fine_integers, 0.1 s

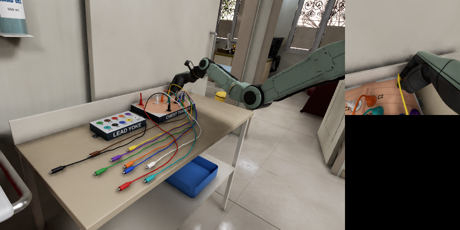R 868 111 66, 12 56 -82, 97 -24 -2, 1, tips 17 41 149, 22 67 151, 8 54 76, -14 52 67. Base. Camera -114 749 424, 76 -52 -40, -53 -85 9
86775,11120,6627,-21105,-16466,-6474,91,1702,4076,14883,2234,6743,15067,839,5410,7574,-1352,5189,6716,0,0,0

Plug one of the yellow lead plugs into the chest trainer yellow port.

86683,11245,6568,-20642,-16918,-6323,45,1773,4081,14868,2240,6760,15033,836,5329,7646,-1350,5192,6709,2,0,2
